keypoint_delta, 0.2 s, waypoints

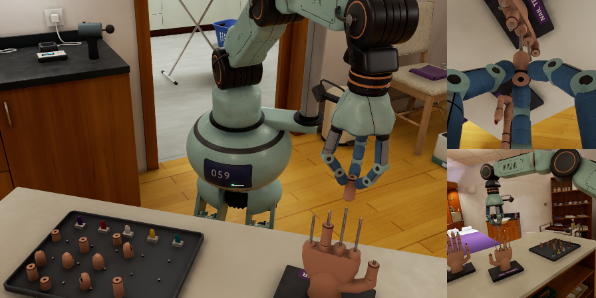R 213 389 629, 0 100 0, 99 0 12, 14, tips 0 -15 146, 13 7 146, -13 7 147. Base. Camera 684, 1 48 88, 100 -1 0

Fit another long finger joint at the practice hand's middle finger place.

R501508502512500499484500496t500508496i493494496m509493495 B500500500
